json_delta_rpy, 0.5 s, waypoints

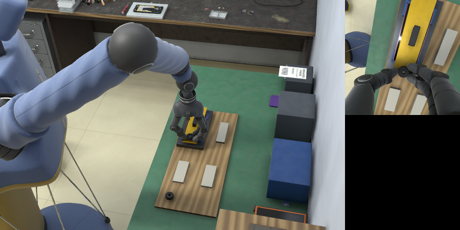R 654 -26 890, 0 0 -100, 99 -10 0, 22, tips 0 -22 177, 15 21 178, -15 22 178. Camera 577 -1273 2140, 1 74 -68, 100 -6 -5

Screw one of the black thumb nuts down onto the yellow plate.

{"arm": {"position": {"x": 2.2, "y": 2.1, "z": 0.0}, "rotation": {"roll": 0.2, "pitch": 0.1, "yaw": -41.7}, "grip": 0.03, "thumb": {"thumb_x": 0.0, "thumb_y": 10.2, "thumb_z": -3.7}, "index": {"index_x": 0.0, "index_y": -7.8, "index_z": -2.7}, "middle": {"middle_x": 0.0, "middle_y": -4.9, "middle_z": -1.7}}}
